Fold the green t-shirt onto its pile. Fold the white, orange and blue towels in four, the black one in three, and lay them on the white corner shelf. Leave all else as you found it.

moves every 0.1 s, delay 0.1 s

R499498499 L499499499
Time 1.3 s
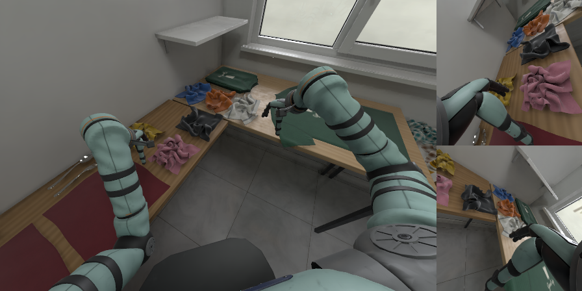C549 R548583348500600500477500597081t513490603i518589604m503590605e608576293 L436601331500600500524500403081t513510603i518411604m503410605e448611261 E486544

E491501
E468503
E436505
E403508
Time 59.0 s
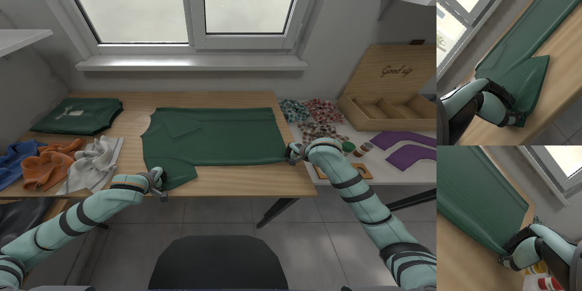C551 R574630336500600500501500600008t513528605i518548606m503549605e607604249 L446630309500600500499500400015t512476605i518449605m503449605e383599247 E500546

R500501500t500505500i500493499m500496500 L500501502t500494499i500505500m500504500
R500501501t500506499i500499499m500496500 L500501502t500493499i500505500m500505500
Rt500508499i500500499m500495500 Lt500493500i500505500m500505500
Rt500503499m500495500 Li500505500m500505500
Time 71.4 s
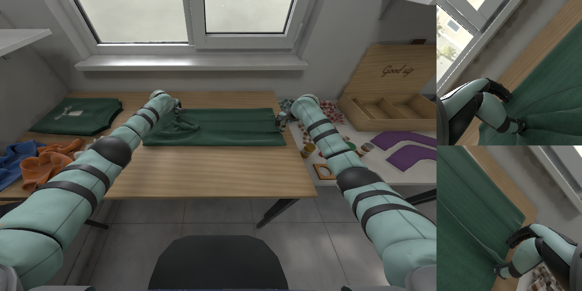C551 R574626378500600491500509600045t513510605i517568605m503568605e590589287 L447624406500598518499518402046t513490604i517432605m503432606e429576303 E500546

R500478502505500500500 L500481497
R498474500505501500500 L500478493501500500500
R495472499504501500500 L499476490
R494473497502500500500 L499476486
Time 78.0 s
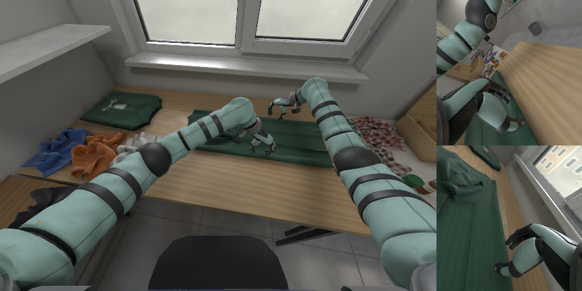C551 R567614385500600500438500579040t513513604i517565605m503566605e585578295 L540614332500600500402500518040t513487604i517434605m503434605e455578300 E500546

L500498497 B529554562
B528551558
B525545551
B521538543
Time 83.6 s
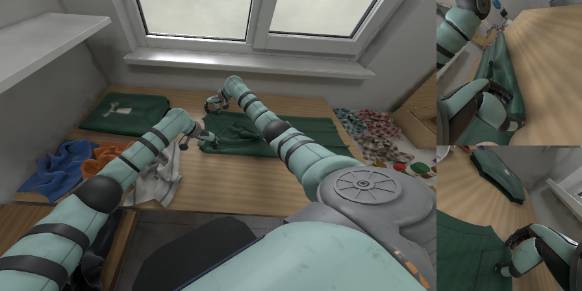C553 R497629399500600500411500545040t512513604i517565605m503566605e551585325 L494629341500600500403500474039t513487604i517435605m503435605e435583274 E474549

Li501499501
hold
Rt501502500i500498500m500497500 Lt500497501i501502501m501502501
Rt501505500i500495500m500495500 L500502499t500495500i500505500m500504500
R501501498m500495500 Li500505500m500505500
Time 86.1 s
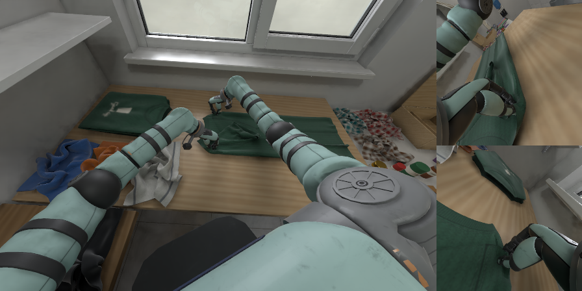C553 R500629398500600500411500545001t513526605i518540605m503539606e553586324 L497629342500600500403500474000t512465606i518452605m503455605e436580277 E474549

Rt505541476 L499502498500500500500
Lt506458474i498524487m501516491
hold
hold
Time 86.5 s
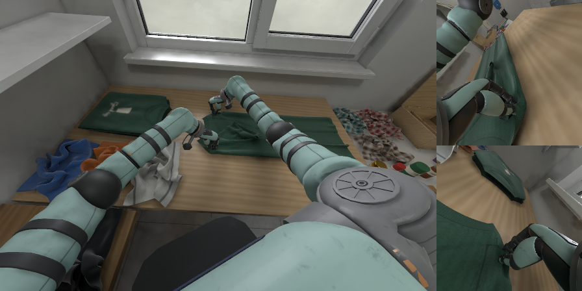C553 R500629398500600500411500545000t513529605i518540605m503539606e553586324 L497629342500600501403500474000t512465606i518454605m503456606e436580277 E474549

hold
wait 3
R500494499501499500500 L499495499
R500486499 L499487498501501500500
R499476499502498500500i496475485 L499477498503502500500m502515492
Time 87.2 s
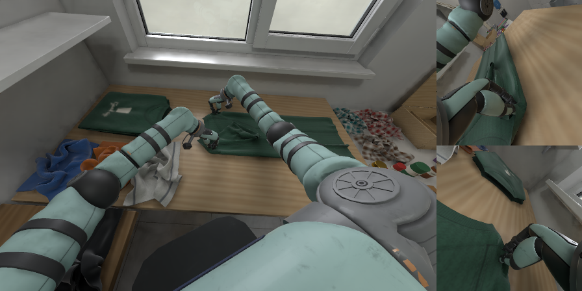C554 R500627398500600501411500545000t512529604i518540605m503539606e554586324 L497627342500600500403500475000t513465605i518454605m503457605e435579276 E474549

R499467498503497500500 L499468497503503500500
R500461498504497500500t506540477 L499462496503503500500
R500458498504497500500 L500459496503503500500
R500458498503497499500 L500458497502502500500
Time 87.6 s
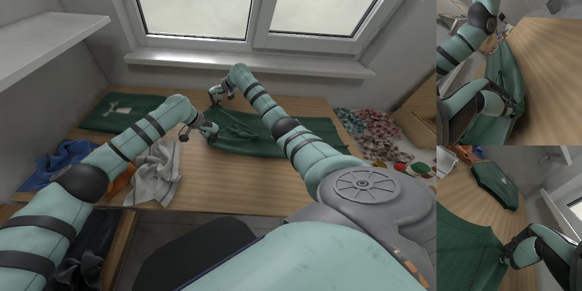C554 R500613398500600506409498541000t512529605i518539604m503539606e557583325 L497613341500600506402501479000t513465605i518454605m503457606e431575277 E474549

R499458498503497499500t506540476i496476484 L500457498502502500500
R499457499503497500500 L499458498503502500500
R499457499504497500500m502485490 L499458497503502500500
R500457498504497499500 L499457497503502500500
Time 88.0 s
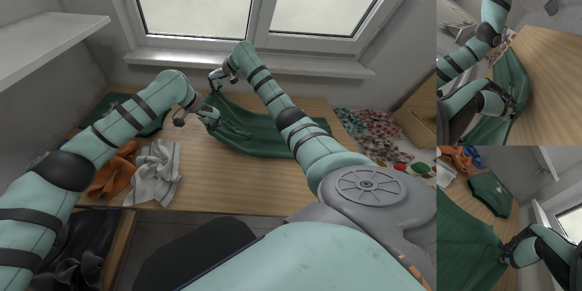C554 R500594398501599511407497537000t512530605i518539605m503540606e558576328 L497595341500600510402502482000t513465605i518454605m503457606e428566280 E474549

R499457497503497499500 L499457497503502500500
R499457498503497500500 L499457498503503500500
R499458498504497500500 L499459498502503500500
R499461498503498499500 L499462498502502500500
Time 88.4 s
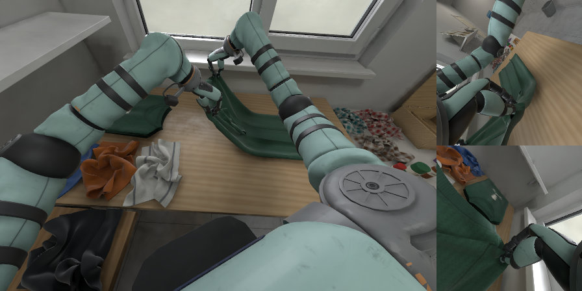C554 R500576398501599517405495532000t512530604i518539605m503540606e558567331 L497576341500599514401502486000t513465605i518454605m503457606e426556282 E474549

R499466498503498499500 L499467498502501500500
R499474498 L499474498502501499500
R499481498501499500500 L499481498
R500489498501499500500 L499489498
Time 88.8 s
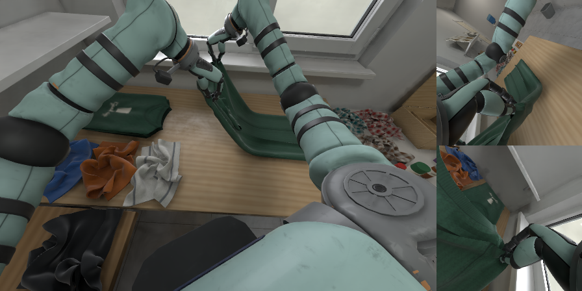C554 R500563398501598520405495529000t512531604i518539605m503540606e557559333 L497563340501599517401503488000t513465605i518454605m503457606e427547283 E474549

R500496498
hold
hold
R499498498
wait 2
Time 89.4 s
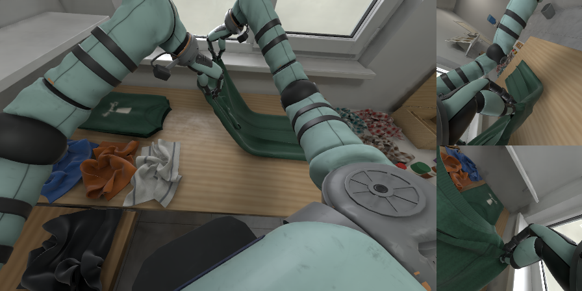C554 R500562398501598521404495529000t512531604i518539605m503540606e557557333 L497562340501599517401503488000t513465605i518454605m503457606e427546283 E474549

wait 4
B499497500
B495490500
B489481501
B484472501
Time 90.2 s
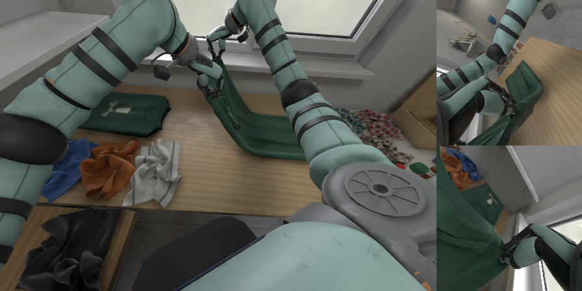C554 R500562398501598521404495529000t512531604i518539605m503540606e559557333 L497562340502599517401504488000t513465605i518454605m503457606e429545283 E474549

B480463500
B477455500
B474450501
B471446501
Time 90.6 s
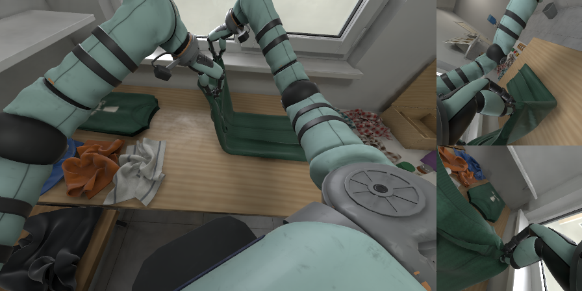C554 R500561398501598521404495529000t512531604i518539605m503540606e558557334 L497561340501598517401503488000t513465605i518454605m503457606e428545283 E474549

B470444501
B470443501
B470444501
B471446501
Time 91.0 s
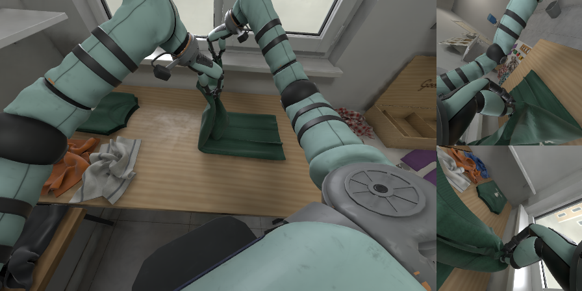C554 R500562398501598521404495529000t512531604i518539605m503540606e557557333 L497562340501599517401503488000t513465605i518454605m503457606e427545283 E474549

B474451501
B477456501
B481464500
B485472500
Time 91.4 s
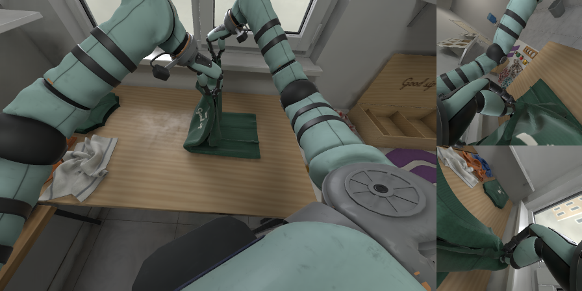C554 R499562398501598521404495529000t512531604i518539605m503540606e555557334 L496562340501599517401503488000t513465605i518454605m503457606e425546283 E474549

B490481500
B495491500
hold
hold
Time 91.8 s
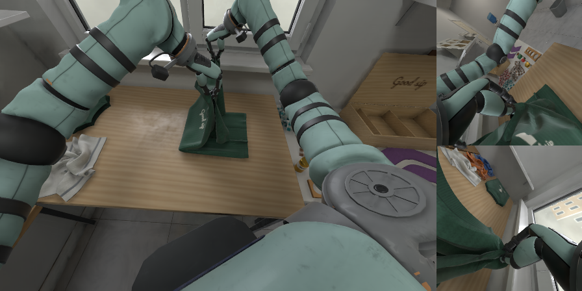C554 R499562398501598521404495529000t512531604i518539605m503540606e554557334 L495562340501599517401503488000t513465605i518454605m503457606e425546283 E474549

hold
hold
hold
hold
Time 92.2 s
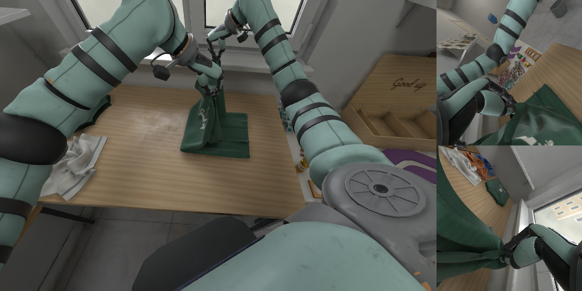C554 R500562398501598521404495529000t512531604i518539605m503540606e558557333 L497562340501599517401503488000t513465605i518454605m503457606e428546283 E474549

hold
hold
hold
R500498498
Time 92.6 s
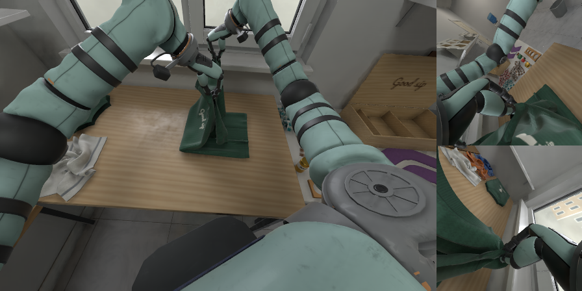C554 R500562398501598521404495529000t512531604i518539605m503540606e557557333 L496562340501599517401503488000t513465605i518454605m503457606e427546283 E474549

hold
hold
hold
hold
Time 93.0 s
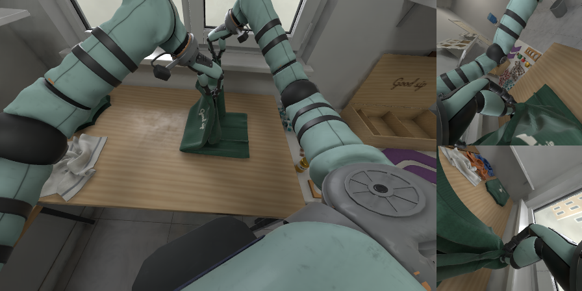C554 R500562398501598521404495529000t512531604i518539605m503540606e557557333 L497562340501599517401503488000t513465605i518454605m503457606e427546283 E474549

hold
hold
hold
hold
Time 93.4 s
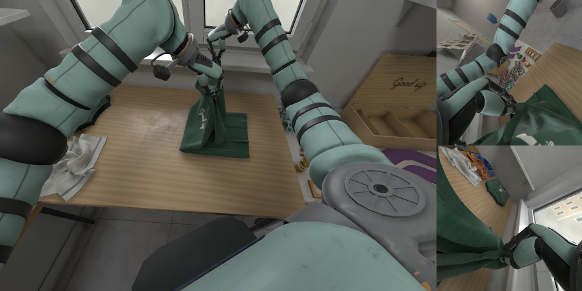C554 R500562398501598521404495529000t512531604i518539605m503540606e557557333 L497562340501599517401503488000t513465605i518454605m503457606e427546283 E474549

hold
hold
hold
hold
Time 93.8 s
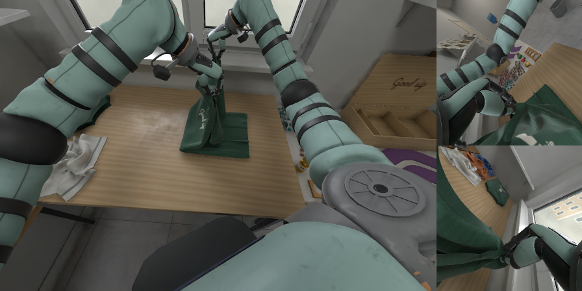C554 R500562398501598521404495529000t512531604i518539605m503540606e557557333 L497562340501599517401503488000t513465605i518454605m503457606e427546283 E474549

hold
hold
hold
hold
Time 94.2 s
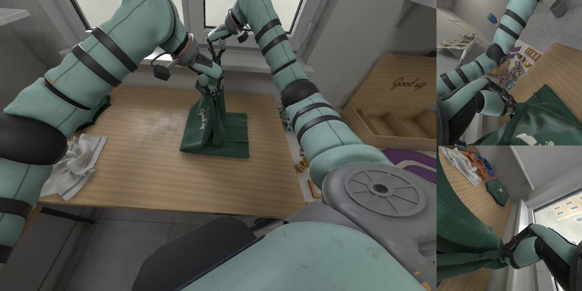C554 R500562398501598521404495529000t512531604i518539605m503540606e557557333 L497562340501599517401503488000t513465605i518454605m503457606e427546283 E474549

hold
hold
hold
hold
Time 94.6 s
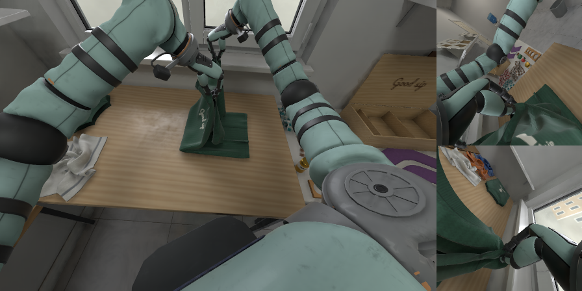C554 R500562398501598521404495529000t512531604i518539605m503540606e557557333 L497562340501599517401503488000t513465605i518454605m503457606e427546283 E474549

hold
hold
hold
hold
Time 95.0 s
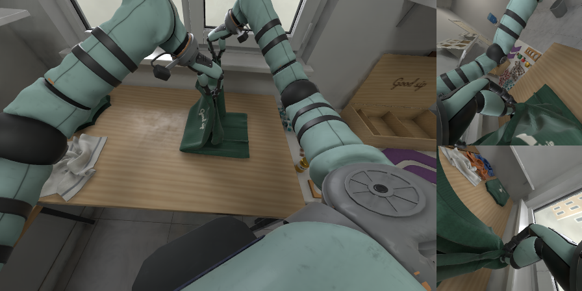C554 R500562398501598521404495529000t512531604i518539605m503540606e557557333 L497562340501599517401503488000t513465605i518454605m503457606e427546283 E474549

hold
hold
hold
hold
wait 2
